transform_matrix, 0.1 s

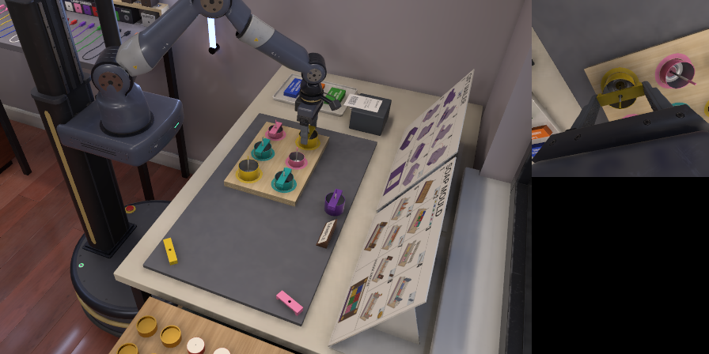R 576 214 73, 0 0 -100, 0 -100 0, 77. Base. Camera 915 -949 971, -29 69 -67, 92 38 0
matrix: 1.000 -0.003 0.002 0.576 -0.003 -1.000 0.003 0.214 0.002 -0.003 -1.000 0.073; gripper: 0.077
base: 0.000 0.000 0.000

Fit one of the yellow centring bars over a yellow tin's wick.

matrix: 1.000 -0.003 0.002 0.576 -0.003 -1.000 0.003 0.215 0.002 -0.003 -1.000 0.073; gripper: 0.088
